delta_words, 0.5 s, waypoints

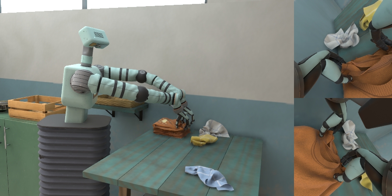R 230 462 1687, -19 98 8, 98 18 11, 36, tips 13 15 104, 18 63 105, 3 64 105. L 281 461 1801, -19 98 9, -98 -19 -3, 35, tips 13 -15 105, 18 -63 105, 3 -63 105. Base. Camera 1324, 0 16 99, 100 -3 0

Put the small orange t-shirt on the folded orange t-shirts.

R right 8 down 1 near 2 tipnear 1 tipright 3 close 1t500500499i500500500m500501500 L right 8 near 2 tipnear 1 tipright 3 open 1t500500500i500500500m500500500 B500500500
